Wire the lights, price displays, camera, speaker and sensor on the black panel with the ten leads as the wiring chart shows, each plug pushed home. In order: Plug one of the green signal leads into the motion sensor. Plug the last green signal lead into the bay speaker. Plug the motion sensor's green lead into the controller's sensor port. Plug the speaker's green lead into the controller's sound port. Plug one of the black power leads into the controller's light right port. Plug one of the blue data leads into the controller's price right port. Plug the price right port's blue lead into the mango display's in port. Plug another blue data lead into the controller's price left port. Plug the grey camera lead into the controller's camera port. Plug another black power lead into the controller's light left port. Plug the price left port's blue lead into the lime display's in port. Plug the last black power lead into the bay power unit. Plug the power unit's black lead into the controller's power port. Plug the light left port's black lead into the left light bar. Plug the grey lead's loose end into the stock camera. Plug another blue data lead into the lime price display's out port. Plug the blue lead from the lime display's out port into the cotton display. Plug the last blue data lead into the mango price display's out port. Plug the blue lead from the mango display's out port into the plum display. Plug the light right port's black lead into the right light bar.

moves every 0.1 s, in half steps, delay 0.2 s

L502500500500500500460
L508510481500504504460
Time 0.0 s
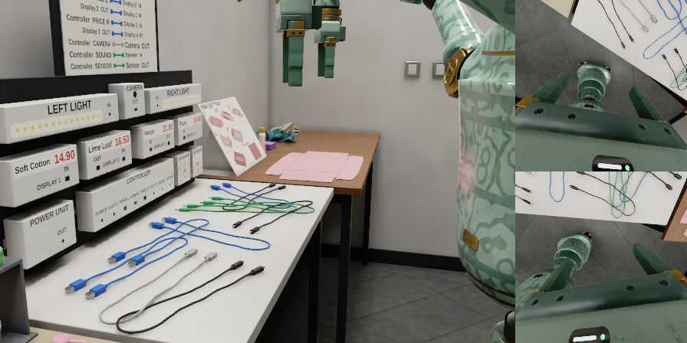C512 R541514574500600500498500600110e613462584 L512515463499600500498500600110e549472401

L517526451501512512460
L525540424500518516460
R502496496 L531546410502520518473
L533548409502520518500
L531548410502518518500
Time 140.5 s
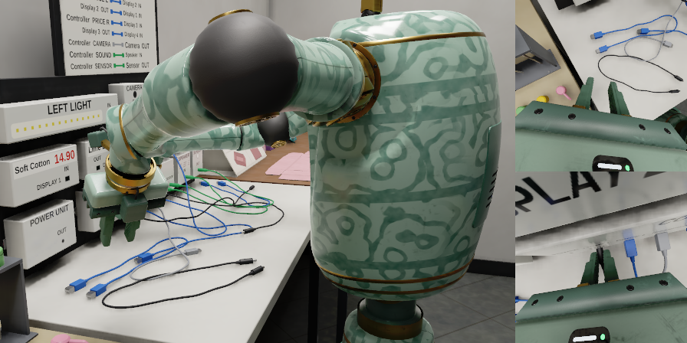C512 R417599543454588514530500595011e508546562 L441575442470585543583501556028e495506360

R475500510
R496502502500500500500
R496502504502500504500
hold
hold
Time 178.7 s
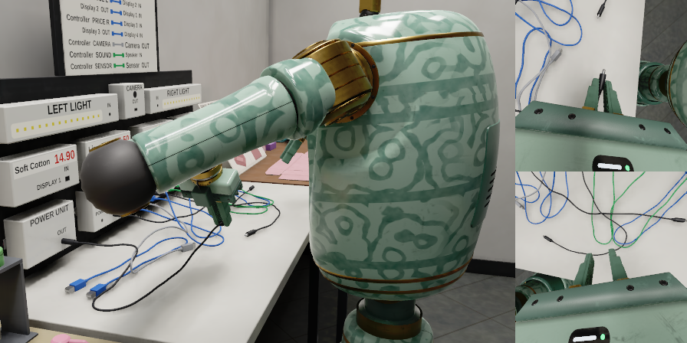C512 R518574599449586497493499600028e613502609 L480586498518587546593499464010e457540401

L452484522500462500500
L454486520500462500500
L454488520500462502500
L454492520500462502500
L454494522500462502500
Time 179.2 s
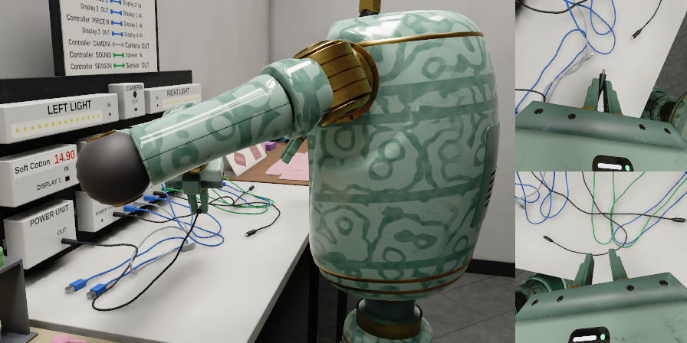C512 R518574599449586497493499600028e613502609 L467581504501587549600500498010e454538405

L454496522500464502500
L452498522500462500500
L454500520500462500500
L454502522500462502500
L454506524500462502500
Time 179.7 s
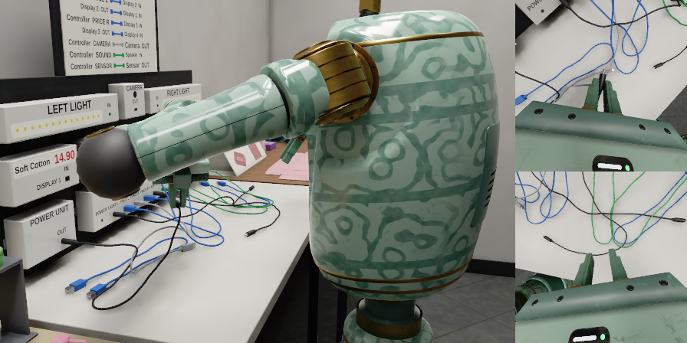C512 R518574599449586498493499600028e613502609 L455580510484587546595500533010e452537412

L454510524502462502500
L454512524502462502500
L454514524500462502500
L453516526500462500500
L453520528500462502500
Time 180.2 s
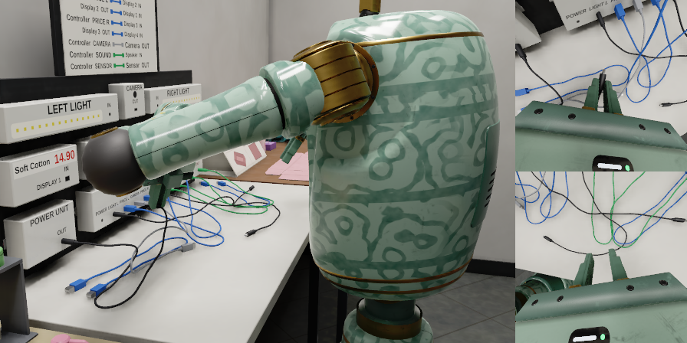C512 R518574599449586498493499600028e613502609 L442583516469587538577500563010e450539422

L453524528502462502500
L453528530502462502500
L453532530500464502500
L457534528500466502500
L462532524502468502500
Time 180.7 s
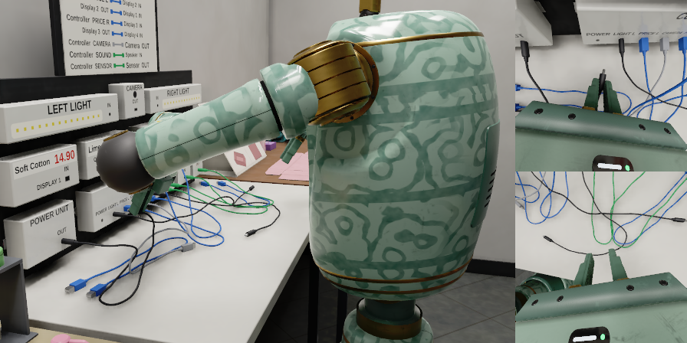C512 R518574599449586498493499600028e613502609 L429589524457587525551500586010e450542435

L468530519502474500500
L475524514500480500500
L485514507
L496504502500496502500
hold
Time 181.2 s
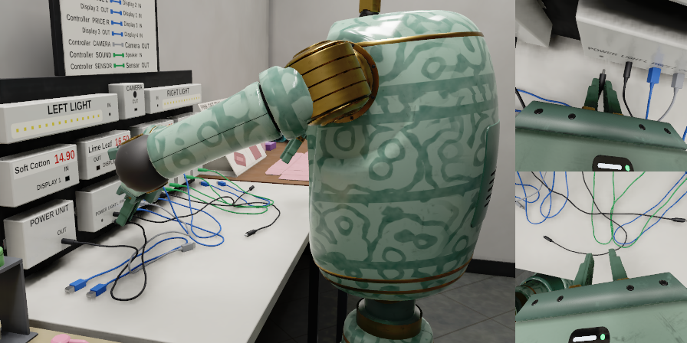C512 R518574600449586497493499600028e613502609 L420597529452586513528501596010e454545449

hold
hold
L498498498
L494498495
L492496495
L490496495
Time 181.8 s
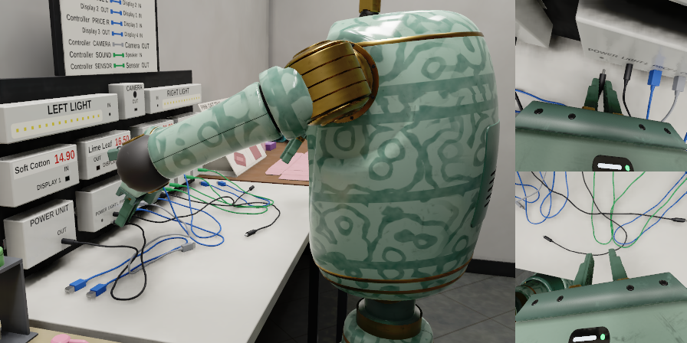C512 R518574599449586497493499600028e613502609 L420597529451586513528501596010e454545449

L490494495500500498500
L490496495
L492496497
L492496499
L490496499
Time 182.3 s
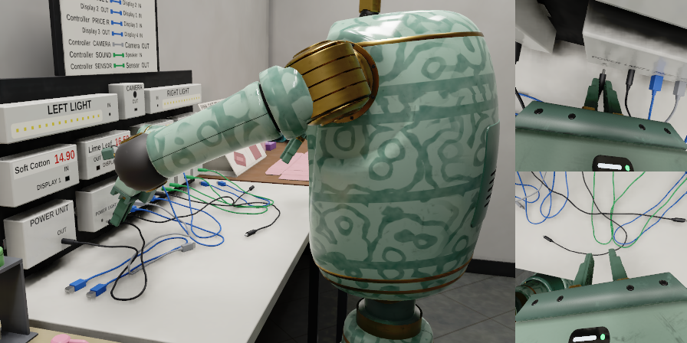C512 R518574599449586497493499600028e613502609 L417597528452587513528501596010e453544448

L490498501
L490500503
L490500503
L488498503
L486498503
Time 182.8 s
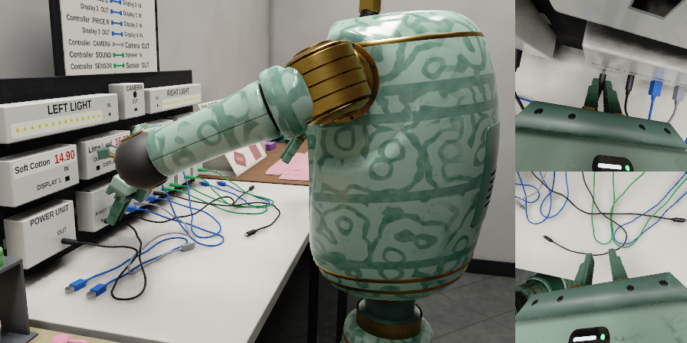C512 R518574599449586497493499600028e613502609 L415596528452587513528501596010e453544449

L484500504502500502500
L482500504
L477500506
L475500506
L498502500500500500500
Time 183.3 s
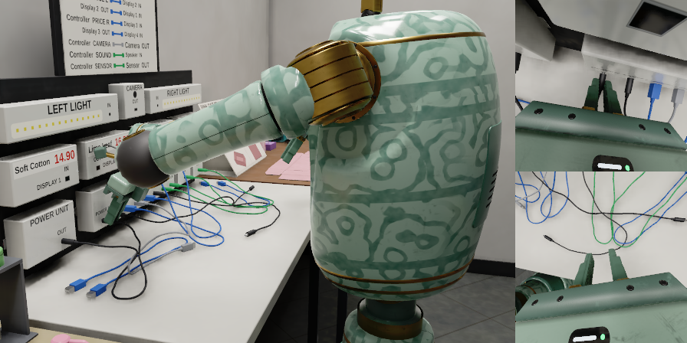C512 R519574599449586498493499600028e613502609 L413596529453587513528500596010e453544450

L498500500502500504500
hold
hold
hold
hold
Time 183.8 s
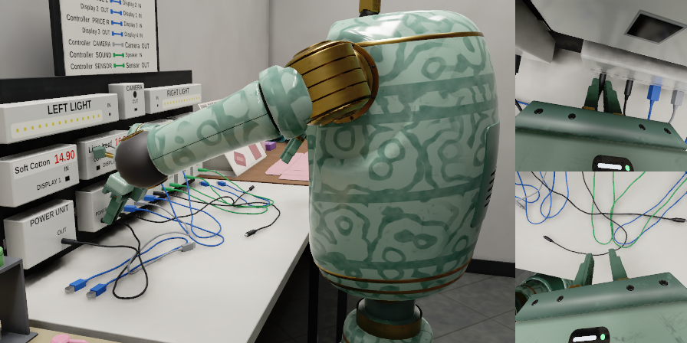C512 R518574599449586497493499600028e613502609 L413596529452587513528500596010e453544450

L500500500500500500500
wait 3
L500500500500500500518
hold
hold
R497500506500508500500 L508484497500502502500
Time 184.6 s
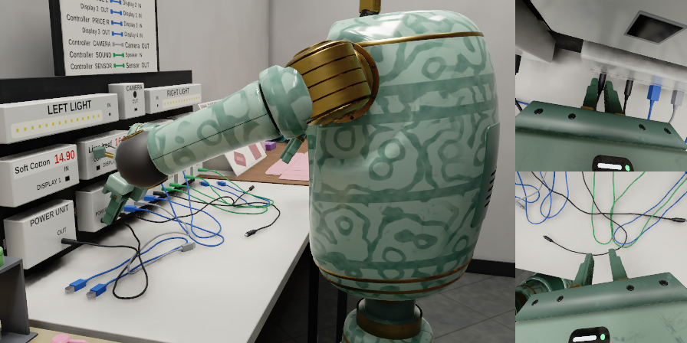C512 R518574599449586497493499600028e613502609 L413596529452587513528500596027e453544450

R495504516500520500500 L523464492
R492506525500530500500 L534446477500508502500
R489506531500536500500 L540440456500518500500
R487504533500540500500 L541444432500526500500
R487504535500540500500 L538454413500530500500
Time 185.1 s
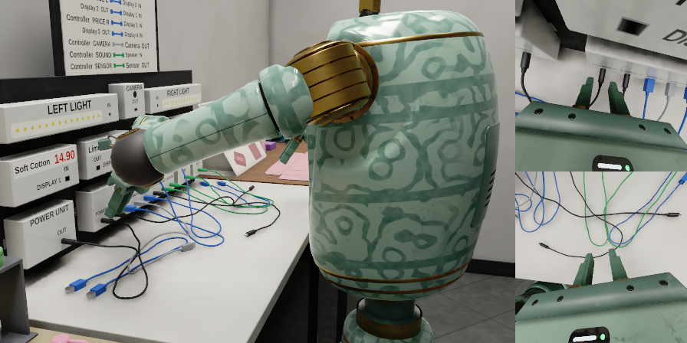C512 R517575604449586506509499600028e611505611 L418588526452586516532501595028e451541442

R486504537500538500500 L533468405500530498500
R486504539500538500500 L530476398498530498500
R486504539500540500500 L528482396498528498500
R486504539500540500500 L526484396498526498500
R486504539500538500500 L526488396498526498500
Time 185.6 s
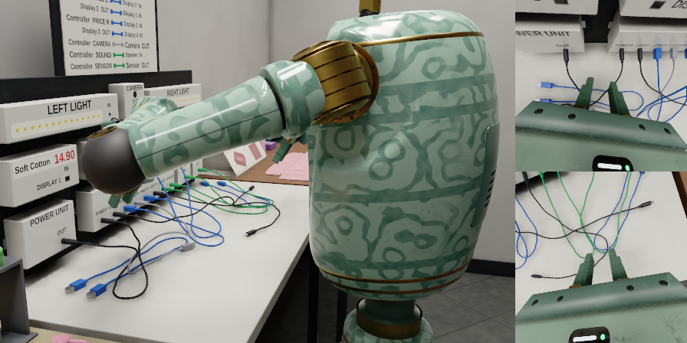C512 R514577612454586521540499591028e607510613 L426579505457586527554500584028e451538417

R484506539500538500500 L526490396500526498500
R484508539500540498500 L526492396500524500500
R486508541500540498500 L526494396500522500500
R486508543500538500500 L526494394500520498500
R486508541500538500500 L526494394500520498500
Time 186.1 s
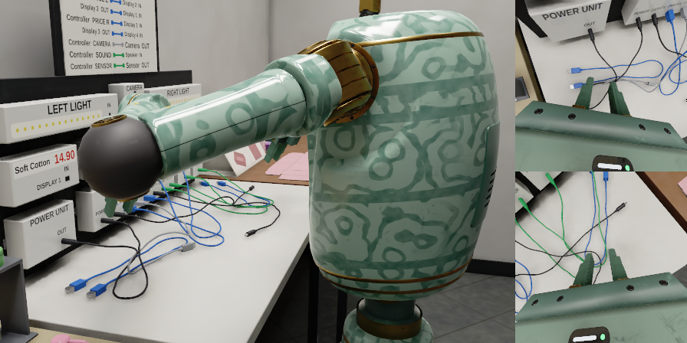C512 R510579623465587536570499571028e599520616 L432576478464586536572501570028e463530386

R486508539500538500500 L526494400500518498500
R484510541502538500500 L525494408500514500500
R484512543502540500500 L522496422
R486514541500540500500 L518496435
R484516541500538500500 L512498459
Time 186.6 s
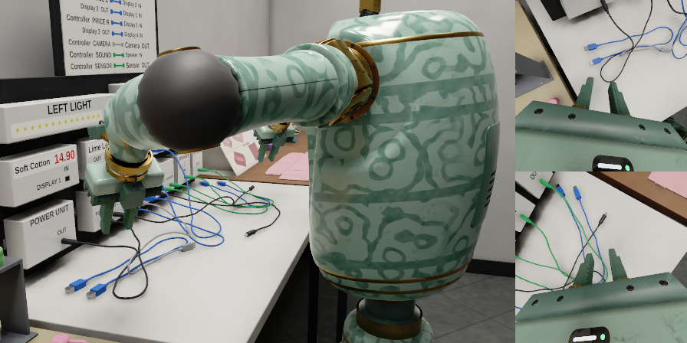C512 R506581634480587545591499542028e588529617 L439574451471586542582501557028e486512364

R484518541500538500500 L506500482
R484520543500538500500
R484522543500538500500
R484526543500538500500 L500498500
R484532543500538500500
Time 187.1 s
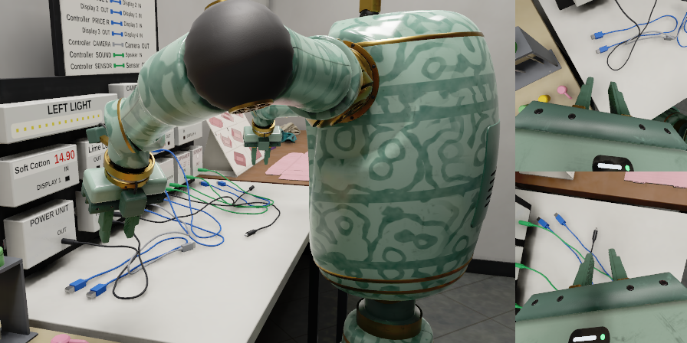C512 R502586645498587549600499507028e575537616 L441574442471586542583501556028e495504360

R484538541500536500500
R486546539500532500500
R487550533502522502500e453512484
R490552525502510502500
R495538516
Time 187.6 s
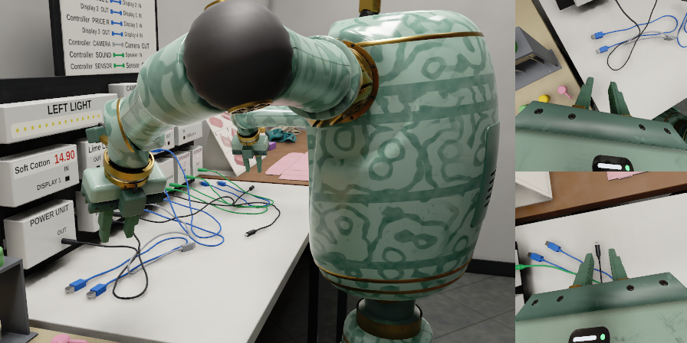C512 R499596656515587546596498473028e559543612 L441574442471586542583501556028e495504360

hold
R500502502
hold
hold
R500502498
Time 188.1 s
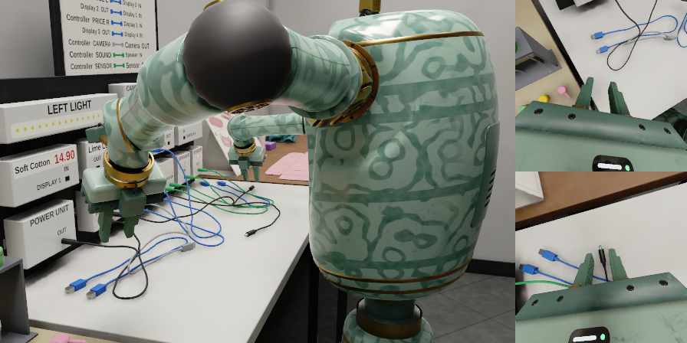C512 R497604659517587546595499468028e554544609 L441574442471586542583501556028e495504360

R498506496
R499508494502500502500
R499508494
R498508496502498500500
R500510498
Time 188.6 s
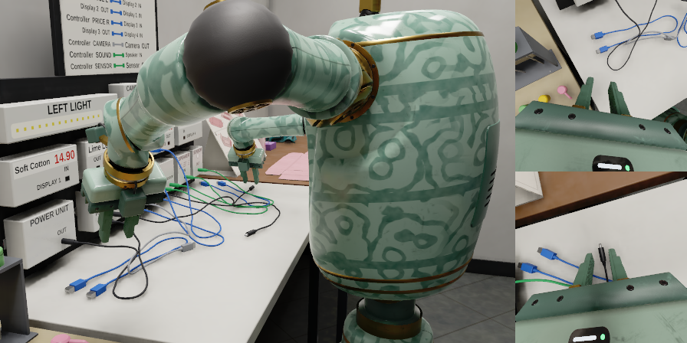C512 R497605659516587547595500469028e555545609 L441574442471586542583501556028e495504360

R500512498
R500510500
R500510500
R500510500
R500510500
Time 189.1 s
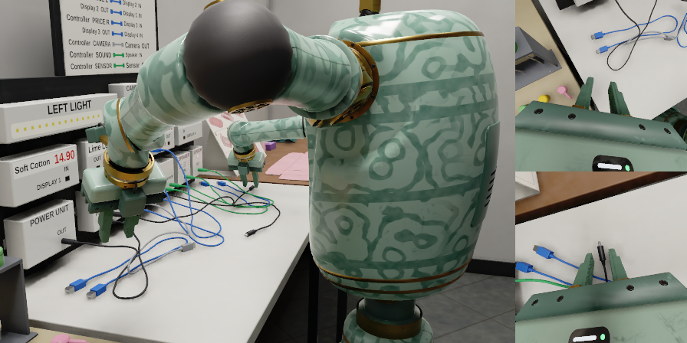C512 R497608658516587548595500469028e554546608 L441574442471586542583501556028e495504360

R500508500
R500506498
R500506498
R502506500
R502508500
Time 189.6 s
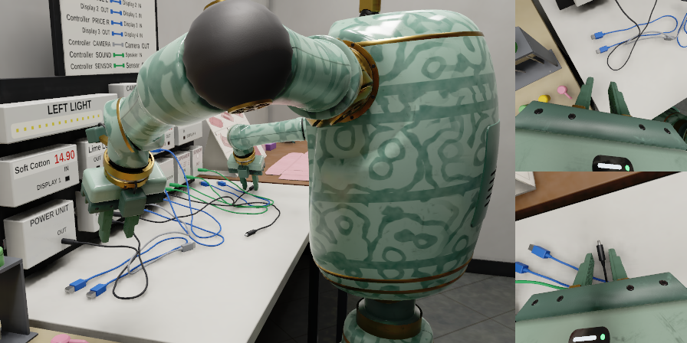C512 R497610658516587548595500469028e554547608 L441574442471586542583501556028e495504360

R500500500
hold
hold
hold
hold
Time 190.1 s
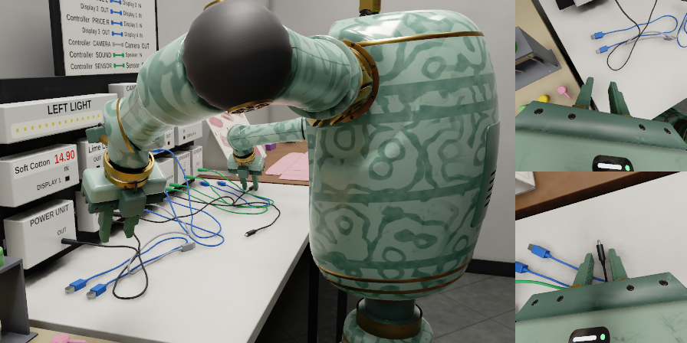C512 R497610658516587548595500469028e553547608 L441574442471586542583501556028e494504360

hold
R502500500500500502472
hold
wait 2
R500490500
R500474500
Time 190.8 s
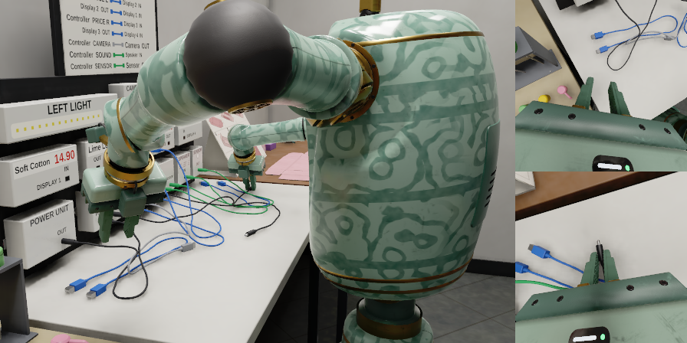C512 R497610658515587548595500469011e554547608 L441574442471586542583501556028e495504360

R502458500
R502448500
R502454502500502498500
hold
R500496500
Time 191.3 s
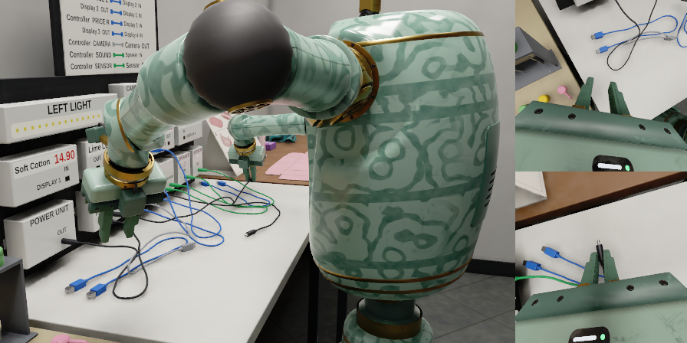C512 R497601658515587547595500469010e556544610 L441574442471586542583501556028e495504360

hold
hold
R495464489500494502500
R490428479500490502500
R487406469500486500500
R484404460500482498500
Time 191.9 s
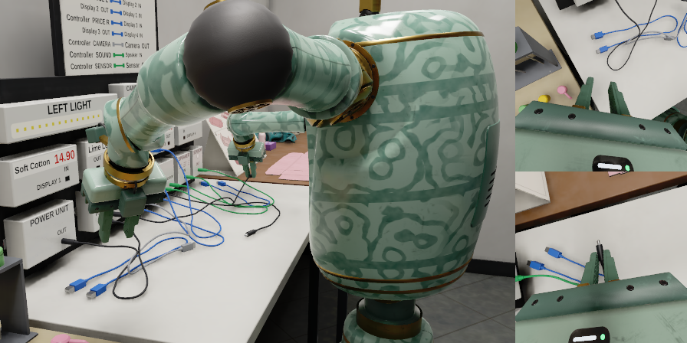C512 R496598657515587548596500471010e556543610 L441574442471586542583501556028e495504360

R480406454500478498500e503466512
R475408445500476500500
R472412437500474500500
R470420433500472498500
R467424427500470498500
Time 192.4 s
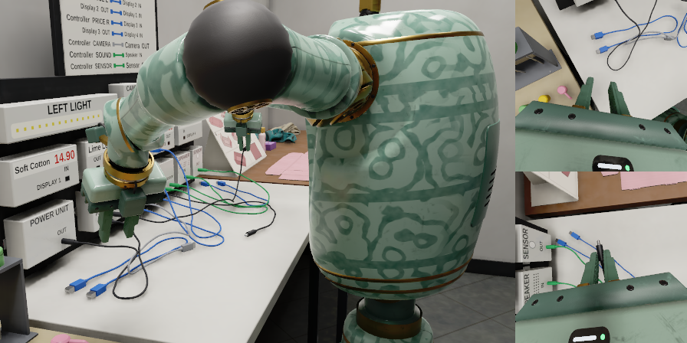C512 R490573646505587550599501489010e558535614 L441574442471586542583501556028e494504360

R463428422500468498500
R462436418500466500500
R458440412500464500500e466460497
R458450412498464498500e462456494
R454454409498464498500e463454492
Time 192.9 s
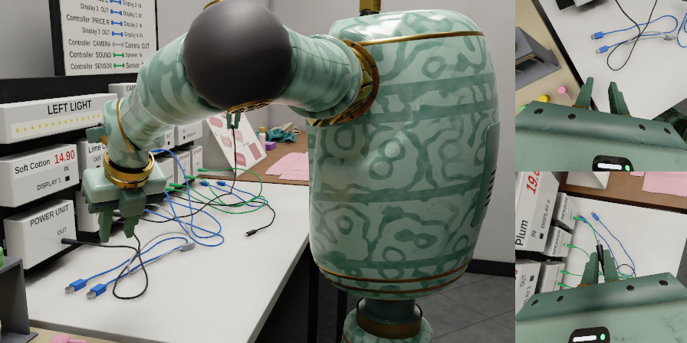C512 R480554627491586549599501517010e552528614 L441574442471586542583501556028e494504360

R453458405500462500500
R455462405500462500500
R453468405500462500500
R451472405498464500500
R449476403498464500500e441500462
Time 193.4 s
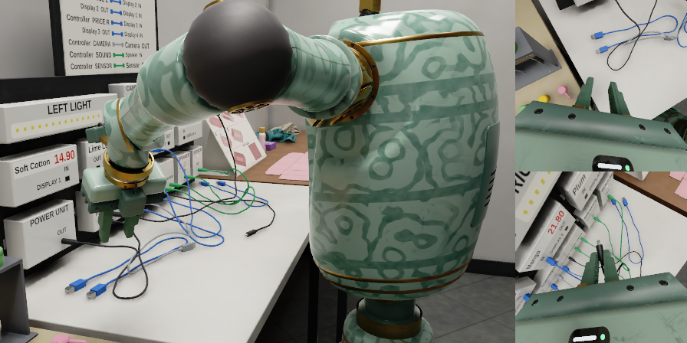C512 R468542603475587543587500549011e541518611 L441574442471586542583501556028e495504360

R447478403500462500500e440508456
R445484402500462500500e438512450
R443486402500464500500e439514444
R443492402500464500500
R441494404500464502500
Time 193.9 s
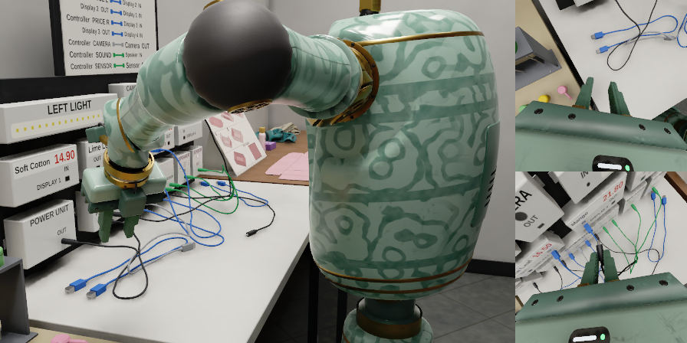C512 R452536575462587530563500578011e521518597 L441574442471586541583501556028e494504360

R439498406500466502500e447524429
R436502410500468502500e449524423
R437508420500474502500e457520424
R442508432502480502500e466512431
R451510447502488502500
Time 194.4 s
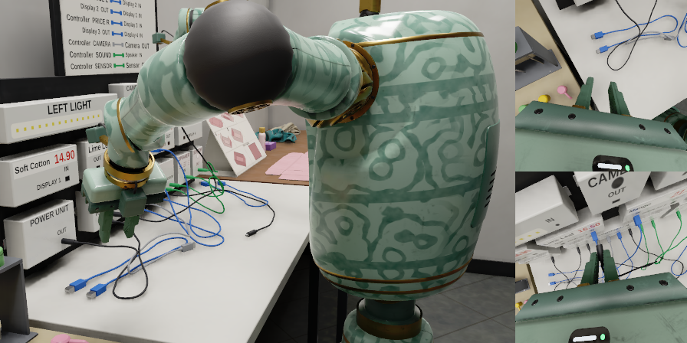C512 R437536552456588518538501592011e510522582 L441574442471586541583501556028e495504360

R457512462
R476506480
R492502495
hold
R502500502
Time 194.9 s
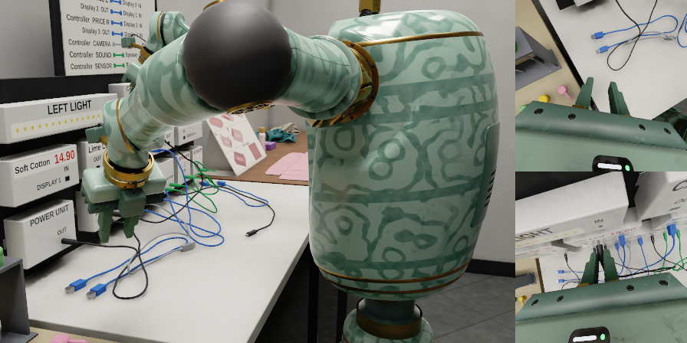C512 R424539540454588514529500596011e503523567 L441574441471586542583501556028e495504360

hold
R500498502
R497498508
R495498510
R493498509
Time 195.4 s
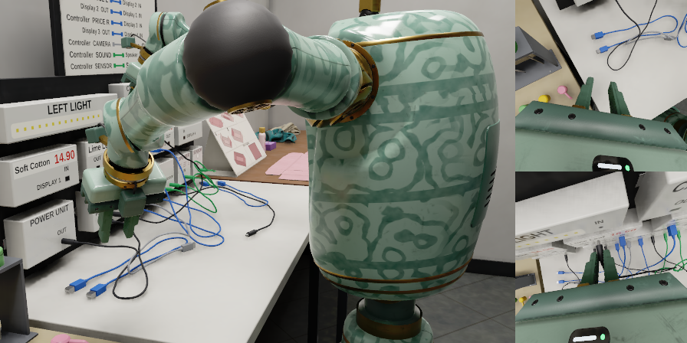C512 R424539540453587514529500596010e503523567 L441574442471586542583501556028e495504360

R493496509
R493496509498502500500
R493498509
R493498507
R493498505
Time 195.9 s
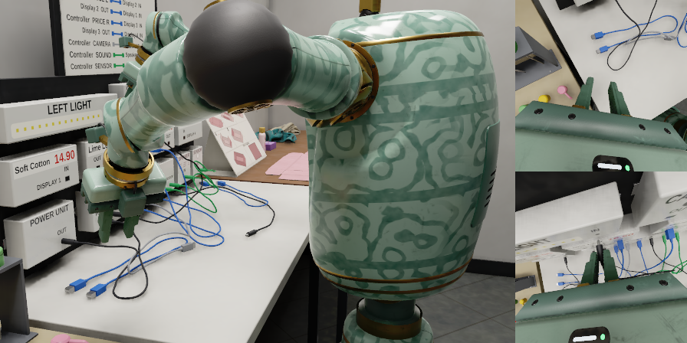C512 R422539543454588513530501595010e503522567 L441574442471586542583501556028e495504360

R492498503
R490498503
R490498503
R489500505
R487500507
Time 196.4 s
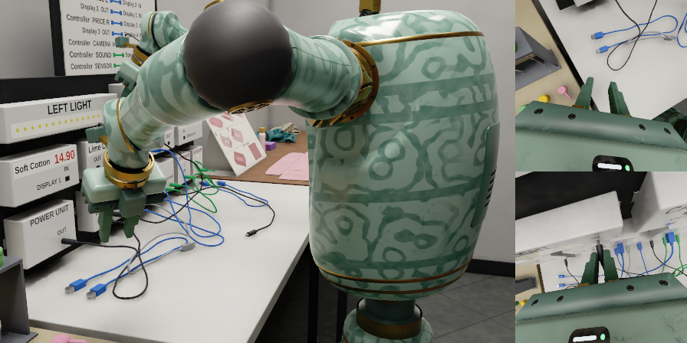C512 R420538544454588513530502595011e502521566 L441574441471586542583501556028e495504360

R485500507
R483500508
R479502508
R479502510
R479502510
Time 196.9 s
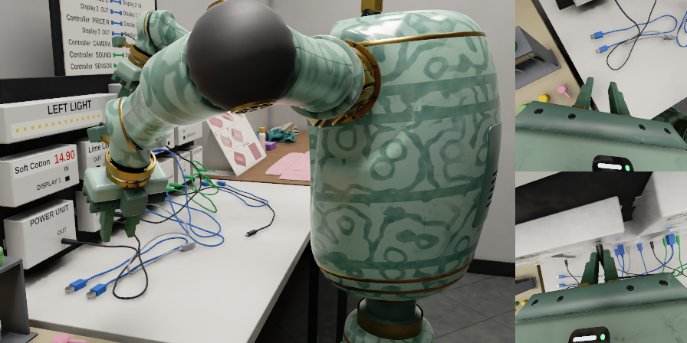C512 R418538544455588513530502595011e502519564 L442573441471586542583501556028e495504360

R475502512
R492504501500500500500
R496504502502500502500
R496504502502500504500
hold
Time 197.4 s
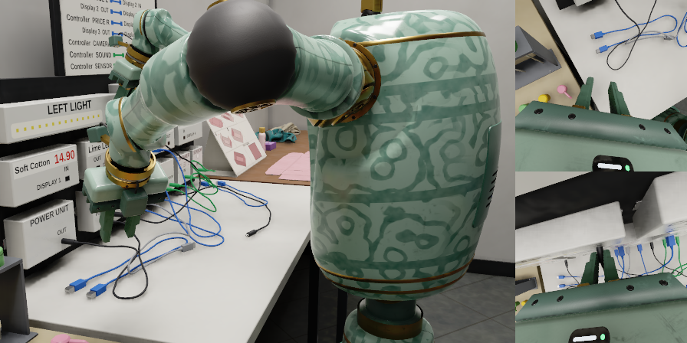C512 R417538545456589513530501595011e501518563 L441574442471586542583501556028e495504360

hold
hold
R498500500500500500500
hold
hold
hold
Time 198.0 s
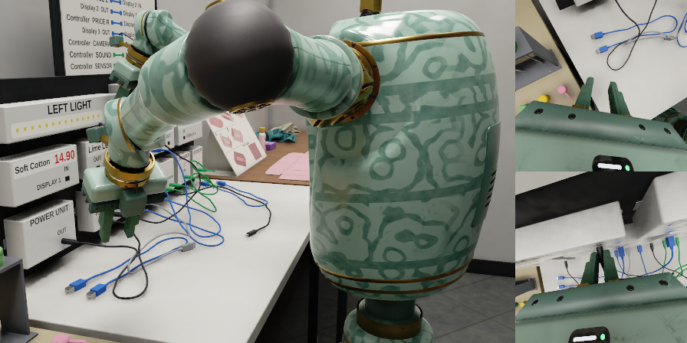C512 R417538545455588513530501595010e501519564 L441574442471586542583501556028e495504360

hold
R500500500
hold
hold
hold
R500500500500500500517
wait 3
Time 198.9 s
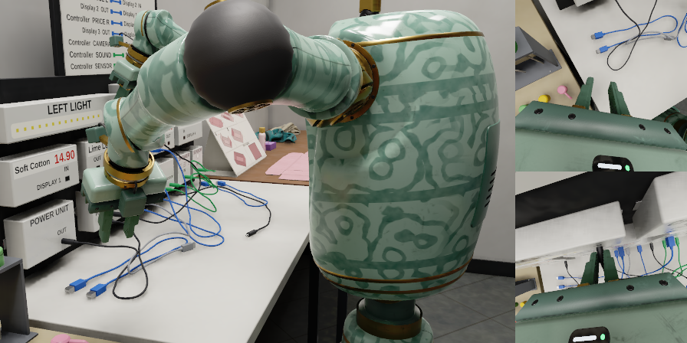C512 R417538545455588513530501596019e501519564 L441574442471586542583501556028e495504360

R506492499500500502500
R518472498500500504500
R536458499
R566460508500494502500
R586474520502488500500
